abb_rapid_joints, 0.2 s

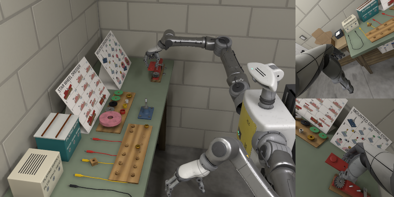R joints 63 107 -64 85 104 -54 6, 552 -731 143, 0 0 -100, 98 -18 0, 34, tips 14 25 134, 26 75 136, 7 75 136, -11 47 60. L joints 18 89 21 138 89 -93 52, 461 400 202, 0 0 -100, -100 0 0, 104, tips 9 10 133, 25 -112 135, 7 -113 135, -11 -113 131. Torso joints 615. Base. Camera 610 1180 1083, -1 -85 -53, -100 2 0
T_ROB_R: MoveAbsJ [63.3,107.5,-63.8,84.7,103.9,-54.1,6.0], vmax, fine, tool0;
T_ROB_R: g_MoveTo 34.1;
T_ROB_R: Set_thumb [14.4,24.8,133.8];
T_ROB_R: Set_index [25.7,75.0,135.6];
T_ROB_R: Set_middle [6.8,75.2,135.8];
T_ROB_R: Set_ring [-10.7,47.0,60.0];
T_ROB_L: MoveAbsJ [18.2,89.1,21.0,137.5,88.8,-93.4,51.9], vmax, fine, tool0;
T_ROB_L: g_MoveTo 103.7;
T_ROB_L: Set_thumb [8.8,9.9,133.1];
T_ROB_L: Set_index [24.9,-112.5,134.8];
T_ROB_L: Set_middle [6.5,-112.5,135.3];
T_ROB_L: Set_ring [-11.4,-113.3,131.3];
Set_torso [614.8];
Set_base [0.0,0.0,0.0];

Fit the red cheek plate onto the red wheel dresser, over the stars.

T_ROB_R: MoveAbsJ [61.8,107.5,-63.8,76.1,110.0,-55.2,-4.5], vmax, fine, tool0;
T_ROB_R: g_MoveTo 19.5;
T_ROB_R: Set_thumb [15.3,52.7,125.5];
T_ROB_R: Set_index [23.8,60.2,131.6];
T_ROB_R: Set_middle [6.5,61.1,131.1];
T_ROB_R: Set_ring [-10.7,46.4,60.4];
Set_base [0.0,0.1,0.0];
